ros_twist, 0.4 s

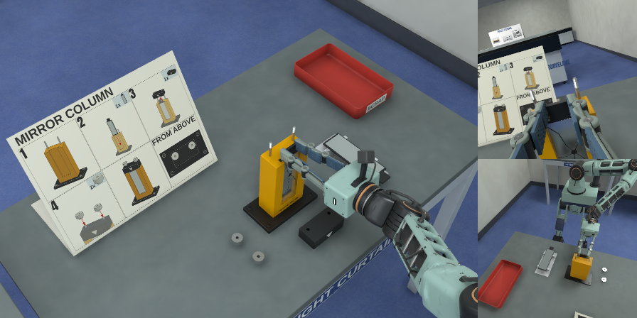R 601 150 209, 99 -4 -15, -4 -100 -1, 29. Base. Camera 85 799 1128, 48 -45 -75, -69 -73 0

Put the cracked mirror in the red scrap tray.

twist: {linear: {x: 0.000, y: 0.000, z: 0.025}, angular: {x: 0.00, y: 0.00, z: 0.00}}
gripper: {position: 0.000}
cmd_vel: {linear: {x: 0.000, y: 0.000}, angular: {z: 0.000}}
